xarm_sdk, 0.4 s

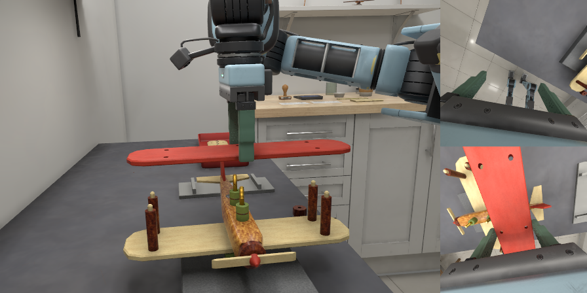R 500 -216 169, 0 0 -100, -24 -97 0, 74. L 445 169 202, 0 0 -100, 0 -100 0, 110. Base. Camera 713 254 288, -35 -91 -22, -93 36 -3
right.set_servo_cartesian([499.7, -215.5, 168.5, 180.0, 0.1, -14.0])
right.set_gripper_position(570)
left.set_servo_cartesian([444.6, 169.1, 202.4, 179.9, 0.0, 0.1])
left.set_gripper_position(850)
base.move(0.0, 0.0, 0.0)

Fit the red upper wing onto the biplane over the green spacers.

right.set_servo_cartesian([516.3, -184.2, 169.0, 180.0, 0.1, -14.0])
right.set_gripper_position(524)
left.set_servo_cartesian([444.5, 169.2, 202.4, 179.9, 0.0, 0.1])
